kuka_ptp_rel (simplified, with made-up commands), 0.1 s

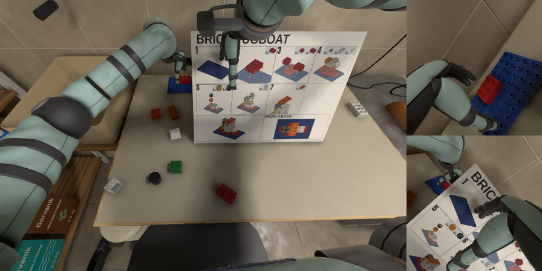R joints 114 64 -70 124 -133 109 -128, 441 -99 1130, 0 0 -100, 100 0 0, 81, tips 13 -10 103, 18 89 104, 3 90 105. L joints 81 23 -47 63 68 -84 57, 671 16 957, 2 2 -100, -96 29 -2, 71, tips 12 2 104, 18 -82 105, 3 -81 105. Torso joints 225. Base. Camera 147 -10 1334, 53 -7 -84, -11 -99 1

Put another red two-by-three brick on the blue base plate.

R: PTP_REL {A1 -0.01, A2 0.07, A3 0.02, A4 0.01, A5 0.03, A6 -0.03, A7 -0.04}
L: PTP_REL {A1 -2.44, A2 3.78, A3 0.99, A4 6.07, A5 3.46, A6 0.45, A7 -6.27}
L: GRIP(73.3)
